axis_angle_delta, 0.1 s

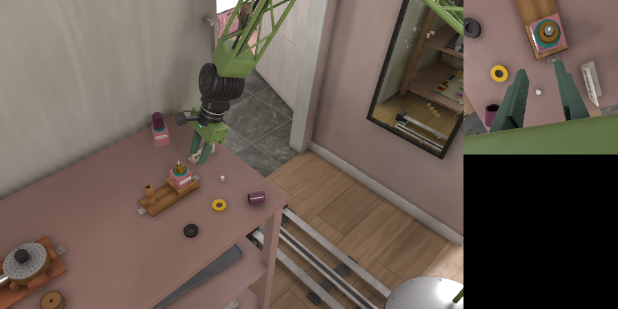R 932 -54 962, 27 19 -94, 72 -69 7, 36. Base. Camera 693 659 1689, 14 -71 -69, -98 -19 0

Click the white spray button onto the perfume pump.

position: -0.7 -0.3 -0.5; rotation: 0.52 -0.60 -0.61 3.7
base: 0.0 0.0 0.0
